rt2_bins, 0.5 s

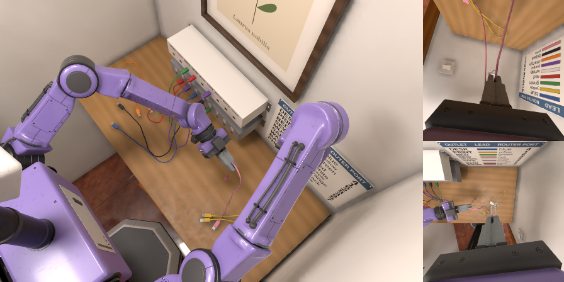R 595 -234 544, 4 1 -100, 19 -98 0, 4. L 555 -94 276, 9 -86 -51, 99 11 0, 4. Base. Camera 290 -302 1220, 26 31 -91, 78 -63 1

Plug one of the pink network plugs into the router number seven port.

0 128 128 128 128 128 128 255 150 133 122 127 127 115 255 128 128 128
